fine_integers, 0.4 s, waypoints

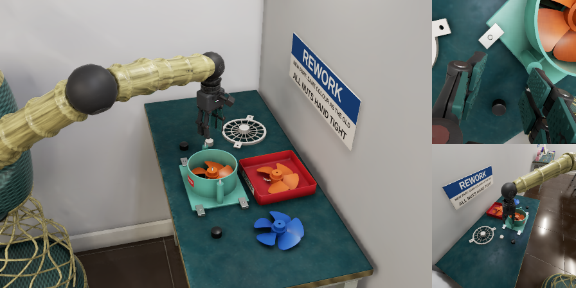R 786 -239 130, -1 -1 -100, -91 -41 1, 50. Camera 319 -1510 1025, 29 76 -58, 93 -36 0
78628,-23914,13002,26261,-17052,-106,4957

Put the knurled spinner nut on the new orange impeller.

81267,-15405,5363,27509,-15125,-76,4958
